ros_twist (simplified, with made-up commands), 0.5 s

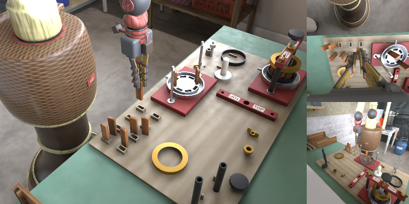R 423 -83 926, 0 -1 -100, 36 93 0, 8. Camera 662 -780 1530, -19 70 -69, 96 26 0

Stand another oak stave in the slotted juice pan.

twist: {linear: {x: 0.119, y: 0.165, z: 0.103}, angular: {x: 0.00, y: 0.01, z: -0.02}}
gripper: {position: 0.000}
